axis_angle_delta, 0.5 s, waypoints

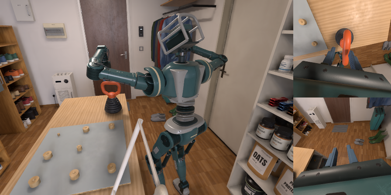R 444 -311 374, 82 1 -57, 0 -100 -1, 30. L 427 374 291, -1 -1 -100, 68 -73 0, 43. Base. Camera -662 685 632, 77 -48 -42, -53 -85 -1

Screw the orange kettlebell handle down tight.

right position: 0.0 0.0 0.0
left position: 0.0 -2.8 0.2; rotation: 0.03 0.01 1.00 12.4; gripper: 6.0
base: 0.0 0.0 0.0
